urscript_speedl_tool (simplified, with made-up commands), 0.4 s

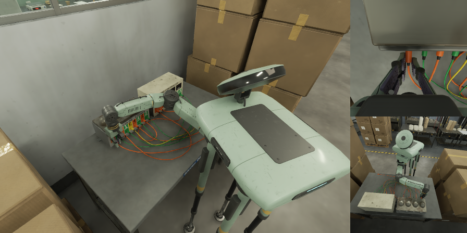R -333 890 745, -3 100 4, 64 -1 77, 13. Base. Camera 952, 2 67 75, 100 -3 0

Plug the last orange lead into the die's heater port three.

speedl(in_tool([0.048, 0.000, 0.002, 0.01, 0.00, 0.00]), a=5)
rq_move(255)
set_base([-0.001, -0.001, 0.001])
